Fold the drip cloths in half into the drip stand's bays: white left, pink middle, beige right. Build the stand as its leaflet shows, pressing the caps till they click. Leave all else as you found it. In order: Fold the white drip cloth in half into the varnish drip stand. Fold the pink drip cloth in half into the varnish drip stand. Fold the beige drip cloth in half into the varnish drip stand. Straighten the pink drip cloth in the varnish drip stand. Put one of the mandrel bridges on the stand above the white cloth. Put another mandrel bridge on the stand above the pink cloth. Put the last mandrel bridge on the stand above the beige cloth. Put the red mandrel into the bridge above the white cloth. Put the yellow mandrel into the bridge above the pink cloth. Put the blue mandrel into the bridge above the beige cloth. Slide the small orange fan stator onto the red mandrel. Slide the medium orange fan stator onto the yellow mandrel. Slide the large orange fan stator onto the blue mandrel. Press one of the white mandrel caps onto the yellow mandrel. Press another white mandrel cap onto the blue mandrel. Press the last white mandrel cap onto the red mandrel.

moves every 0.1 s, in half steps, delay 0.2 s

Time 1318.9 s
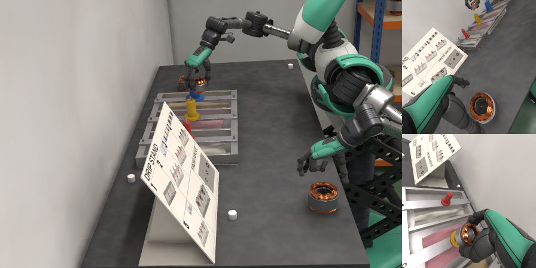C527 R484664663500600500420500439047t516517624i524580625m506579625r490543556l478542551e542633750 L570682533500600500588500453096t515512623i524396625m506394625r490459566l478461560e652675554

R480496423
R481496426
R482496430e487488433
R484496436
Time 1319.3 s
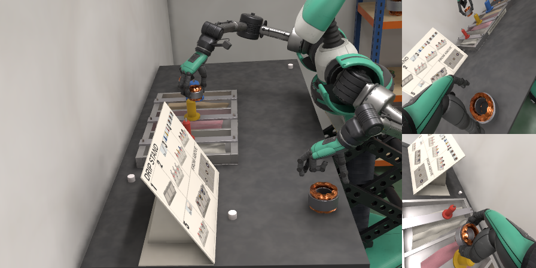C527 R480664648500600500421500439047t516517624i524580625m506579625r490543556l478542551e537632738 L570682533500600500588500453096t515512623i524396625m506394625r490459566l478461560e652675554

R485496442
R487498450
R489502455
R490502461
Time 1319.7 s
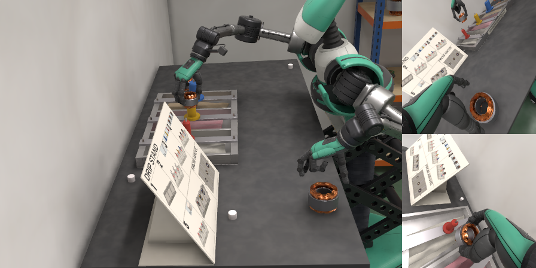C527 R476664632500600500421500439047t516517624i524580625m506579625r490543556l478542551e534631721 L570682533500600500588500453096t515512623i524396625m506394625r490459566l478461560e652675554

R492504467
R494504475
R496502483
R497498488
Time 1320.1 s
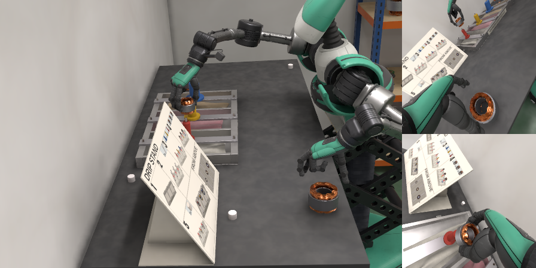C527 R474666624500600500421500439047t516517624i524580625m506579625r490543556l478542551e534632713 L570682533500600500588500453096t515512623i524396625m506394625r490459566l478461560e652675554

R499496494
hold
hold
hold
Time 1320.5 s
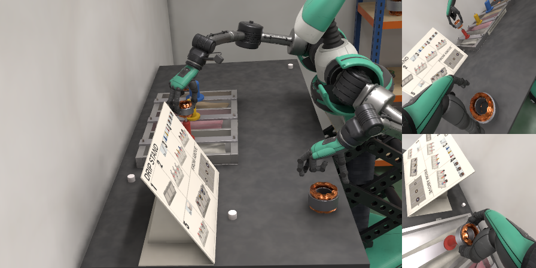C527 R473666622499600500421500439047t516517624i524580625m506579625r490543556l478542551e534633711 L570682533500600500588500453096t515512623i524396625m506394625r490459566l478461560e652675554

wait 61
Rt502537488i498481497m500482495
hold
hold
hold
hold
